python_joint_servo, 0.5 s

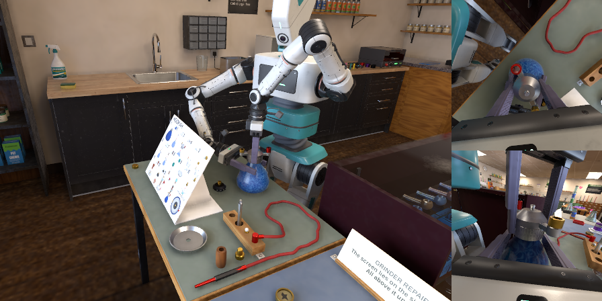R joints 58 36 -106 94 -5 39 -129, 301 75 101, -26 95 -14, 96 26 0, 86. L joints 130 4 -134 124 -67 40 42, 306 54 144, 0 1 -100, 78 62 1, 65. Torso joints 380. Base. Camera 1171 797 687, -62 -66 -42, -74 67 3
right.servo_j([1.017, 0.624, -1.856, 1.644, -0.089, 0.674, -2.251])
right.gripper.move(0.086)
left.servo_j([2.267, 0.072, -2.337, 2.168, -1.172, 0.698, 0.725])
left.gripper.move(0.065)
torso.move(0.380)
base.move(0.000, 0.000, 0.000)

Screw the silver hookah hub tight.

right.servo_j([1.014, 0.620, -1.859, 1.634, -0.091, 0.674, -2.253])
right.gripper.move(0.081)
left.servo_j([2.151, 0.173, -2.243, 2.166, -1.300, 0.838, -0.209])
left.gripper.move(0.062)
torso.move(0.381)
